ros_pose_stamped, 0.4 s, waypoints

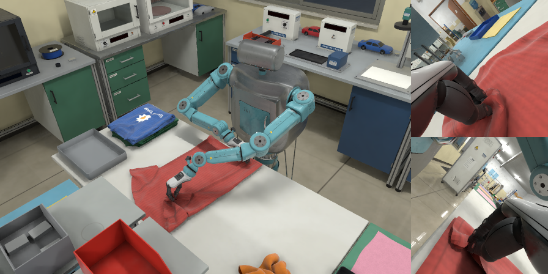R 292 81 32, 0 42 -91, 0 91 42, 0, tips 14 36 124, 21 45 124, 6 47 125. L 727 -17 38, 25 -5 -97, -95 20 -26, 0, tips 16 -35 124, 21 -51 126, 5 -49 126. Base. Camera 1373 894 1204, -56 -57 -60, -70 72 -4
right_pose: {position: {x: 0.2918, y: 0.0807, z: 0.0317}, orientation: {x: 0.000, y: -0.976, z: -0.216, w: 0.002}}
right_gripper: {position: 0.0000}
right_thumb: {thumb_x: 0.0142, thumb_y: 0.0359, thumb_z: 0.1239}
right_index: {index_x: 0.0211, index_y: 0.0454, index_z: 0.1240}
right_middle: {middle_x: 0.0060, middle_y: 0.0469, middle_z: 0.1252}
left_pose: {position: {x: 0.7268, y: -0.0170, z: 0.0376}, orientation: {x: -0.625, y: 0.770, z: -0.101, w: 0.081}}
left_gripper: {position: 0.0000}
left_thumb: {thumb_x: 0.0159, thumb_y: -0.0346, thumb_z: 0.1244}
left_index: {index_x: 0.0209, index_y: -0.0505, index_z: 0.1256}
left_middle: {middle_x: 0.0051, middle_y: -0.0487, middle_z: 0.1263}
base: {forward: 0.0000, left: 0.0000, turn_left: 0.000}

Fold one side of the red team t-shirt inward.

right_pose: {position: {x: 0.2919, y: 0.0808, z: 0.0322}, orientation: {x: 0.000, y: -0.976, z: -0.216, w: 0.002}}
right_thumb: {thumb_x: 0.0180, thumb_y: 0.0630, thumb_z: 0.1118}
right_index: {index_x: 0.0183, index_y: 0.0281, index_z: 0.1152}
right_middle: {middle_x: 0.0049, middle_y: 0.0370, middle_z: 0.1195}
left_pose: {position: {x: 0.7276, y: -0.0101, z: 0.0468}, orientation: {x: -0.630, y: 0.767, z: -0.096, w: 0.080}}
left_thumb: {thumb_x: 0.0193, thumb_y: -0.0667, thumb_z: 0.1096}
left_index: {index_x: 0.0183, index_y: -0.0291, index_z: 0.1152}
left_middle: {middle_x: 0.0050, middle_y: -0.0360, middle_z: 0.1189}
base: {forward: 0.0001, left: 0.0000, turn_left: 0.000}
